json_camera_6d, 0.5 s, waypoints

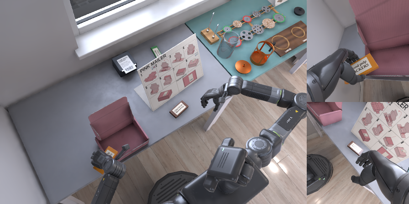R 307 29 1431, 6 71 70, -82 -37 44, 44, tips 15 17 124, 21 76 125, 4 77 125, -12 77 122, -27 79 109. L -232 281 1294, 3 34 94, 84 50 -21, 51, tips 15 -14 124, 21 -80 125, 4 -80 125, -12 -80 122, -27 -77 109. Base. Camera 1428, 5 -44 -89
{"right": {"position": [0.307, 0.029, 1.431], "rotation": [-0.568, 0.599, -0.564, -0.821, -0.366, 0.437], "gripper": 0.044, "thumb": [0.015, 0.017, 0.124], "index": [0.021, 0.076, 0.125], "middle": [0.004, 0.077, 0.125], "ring": [-0.012, 0.077, 0.122], "little": [-0.027, 0.079, 0.109]}, "left": {"position": [-0.232, 0.281, 1.294], "rotation": [0.539, -0.796, 0.277, 0.842, 0.499, -0.206], "gripper": 0.051, "thumb": [0.015, -0.014, 0.124], "index": [0.021, -0.080, 0.125], "middle": [0.004, -0.080, 0.125], "ring": [-0.012, -0.080, 0.122], "little": [-0.027, -0.077, 0.109]}, "base": [0.000, 0.000, 0.000]}

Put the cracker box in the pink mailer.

{"right": {"position": [0.238, 0.021, 1.462], "rotation": [-0.629, 0.581, -0.517, -0.776, -0.508, 0.373], "gripper": 0.061, "thumb": [0.015, 0.009, 0.125], "index": [0.021, 0.084, 0.125], "middle": [0.004, 0.084, 0.125], "ring": [-0.012, 0.085, 0.122], "little": [-0.027, 0.085, 0.109]}, "left": {"position": [-0.166, 0.219, 1.344], "rotation": [0.799, -0.575, 0.174, 0.597, 0.726, -0.341], "gripper": 0.036, "thumb": [0.017, -0.053, 0.113], "index": [0.021, -0.058, 0.121], "middle": [0.004, -0.068, 0.123], "ring": [-0.013, -0.075, 0.122], "little": [-0.027, -0.076, 0.109]}, "base": [0.000, 0.000, 0.000]}
